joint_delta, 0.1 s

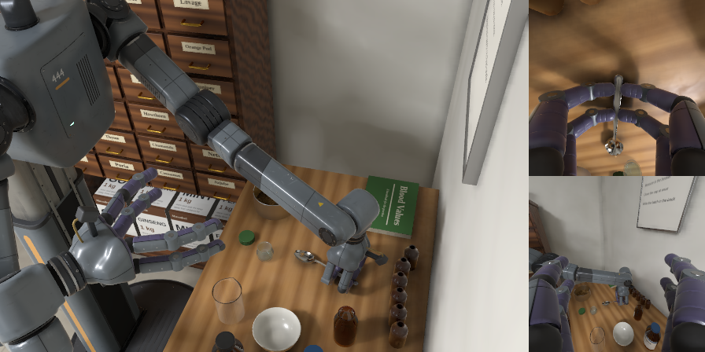R joints 0 22 36 117 -74 88 -144, 511 -286 511, 50 86 -7, 87 -50 5, 151, tips 22 -87 176, 22 87 176, -22 87 176, -22 -87 176. L joints 52 -15 -28 27 14 -84 101, 734 18 2, -8 2 -100, -26 -97 0, 6, tips 22 13 156, 22 -12 156, -22 -11 156, -22 11 155. Torso joints 855. Camera 848 -766 1094, -27 68 -68, 95 31 -6

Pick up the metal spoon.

L489505505532492480502494t500498499i500505498m500504498r500496498
